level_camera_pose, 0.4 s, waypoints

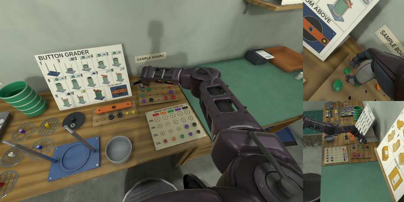R -59 539 539, 0 100 -1, -30 1 95, 27, tips 12 20 105, 20 59 105, 6 59 106, -9 33 56, -18 33 50. Base. Head -20 51. Camera 582, 0 78 63, 100 0 0
R485635385500600499470501595027t500500500i500500500m500500500r500500500l500500500 B500500500 E500500

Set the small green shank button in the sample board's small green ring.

R484636386500600500471500596027m500501500r500501499l501500500 E501500
